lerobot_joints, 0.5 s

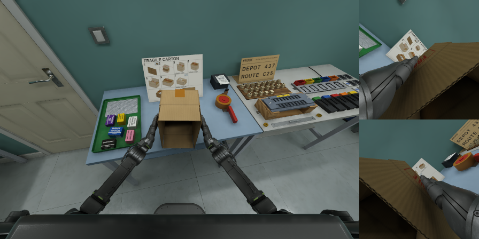R joints -2 22 -27 94 -11 10 118, 503 -65 988, 37 93 1, 93 -37 4, 24, tips 47 87 62, 23 120 81, 4 127 89, -14 119 85, -33 104 70. L joints -1 23 -27 94 -7 10 117, 504 71 988, 36 -93 1, -93 -36 -3, 25, tips 47 -87 62, 23 -120 81, 3 -129 86, -15 -122 82, -33 -103 71. Torso joints 865. Base. Head 0 52. Camera 126 0 1528, 61 0 -79, 0 -100 0
{"right_j1.pos": -1.6, "right_j2.pos": 21.7, "right_j3.pos": -26.6, "right_j4.pos": 94.1, "right_j5.pos": -11.0, "right_j6.pos": 10.0, "right_j7.pos": 118.1, "right_grip.pos": 29, "right_thumb_x.pos": 46.8, "right_thumb_y.pos": 87.3, "right_thumb_z.pos": 62.2, "right_index_x.pos": 22.7, "right_index_y.pos": 120.4, "right_index_z.pos": 81.1, "right_middle_x.pos": 3.6, "right_middle_y.pos": 126.5, "right_middle_z.pos": 88.8, "right_ring_x.pos": -14.2, "right_ring_y.pos": 118.9, "right_ring_z.pos": 85.5, "right_little_x.pos": -33.4, "right_little_y.pos": 104.4, "right_little_z.pos": 70.4, "left_j1.pos": -1.0, "left_j2.pos": 23.3, "left_j3.pos": -27.4, "left_j4.pos": 94.1, "left_j5.pos": -7.5, "left_j6.pos": 10.1, "left_j7.pos": 116.6, "left_grip.pos": 31, "left_thumb_x.pos": 46.7, "left_thumb_y.pos": -87.2, "left_thumb_z.pos": 62.4, "left_index_x.pos": 22.5, "left_index_y.pos": -120.4, "left_index_z.pos": 81.2, "left_middle_x.pos": 3.5, "left_middle_y.pos": -129.1, "left_middle_z.pos": 85.7, "left_ring_x.pos": -14.9, "left_ring_y.pos": -122.0, "left_ring_z.pos": 81.7, "left_little_x.pos": -33.4, "left_little_y.pos": -103.3, "left_little_z.pos": 71.5, "t1.pos": 865.2, "forward.pos": 0.0, "left.pos": 0.0, "turn_left.pos": 0.0, "pan.pos": -0.1, "tilt.pos": 52.1}

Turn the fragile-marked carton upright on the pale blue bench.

{"right_j1.pos": -1.2, "right_j2.pos": 20.9, "right_j3.pos": -28.1, "right_j4.pos": 98.6, "right_j5.pos": -10.7, "right_j6.pos": 3.8, "right_j7.pos": 118.1, "right_grip.pos": 30, "right_thumb_x.pos": 46.5, "right_thumb_y.pos": 86.9, "right_thumb_z.pos": 62.9, "right_index_x.pos": 22.6, "right_index_y.pos": 120.0, "right_index_z.pos": 80.3, "right_middle_x.pos": 3.6, "right_middle_y.pos": 129.6, "right_middle_z.pos": 84.6, "right_ring_x.pos": -15.3, "right_ring_y.pos": 121.4, "right_ring_z.pos": 81.9, "right_little_x.pos": -33.4, "right_little_y.pos": 104.5, "right_little_z.pos": 70.5, "left_j1.pos": -1.6, "left_j2.pos": 21.5, "left_j3.pos": -28.0, "left_j4.pos": 99.2, "left_j5.pos": -7.6, "left_j6.pos": 3.1, "left_j7.pos": 115.5, "left_grip.pos": 31, "left_thumb_x.pos": 46.8, "left_thumb_y.pos": -87.2, "left_thumb_z.pos": 62.3, "left_index_x.pos": 22.5, "left_index_y.pos": -120.5, "left_index_z.pos": 81.0, "left_middle_x.pos": 3.5, "left_middle_y.pos": -129.0, "left_middle_z.pos": 85.8, "left_ring_x.pos": -14.9, "left_ring_y.pos": -122.0, "left_ring_z.pos": 81.7, "left_little_x.pos": -33.4, "left_little_y.pos": -103.0, "left_little_z.pos": 70.9, "t1.pos": 865.3, "forward.pos": 0.0, "left.pos": -0.1, "turn_left.pos": 0.0, "pan.pos": 0.1, "tilt.pos": 52.1}
